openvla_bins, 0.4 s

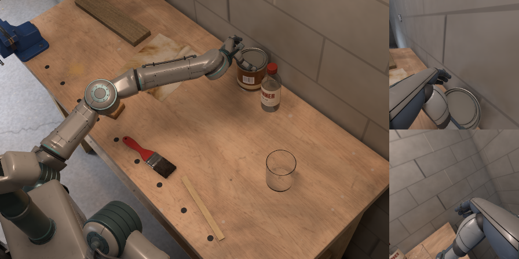R 191 319 978, 18 -62 76, 96 -5 -27, 93, tips 15 -10 122, 21 103 119, 4 105 123, -13 105 119, -28 101 98. L 177 -253 1510, 75 16 64, 30 78 -55, 93, tips 15 21 116, 21 -114 112, 4 -116 116, -13 -117 112, -28 -112 91. Camera 1253, -11 -56 -82

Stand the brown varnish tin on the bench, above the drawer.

128 128 128 128 128 128 255 128 128 128 128 128 128 128 128 128 128 128 128 128 128 128 144 140 148 128 128 128 255 128 128 128 128 128 128 128 128 128 128 128 128 128 128 128
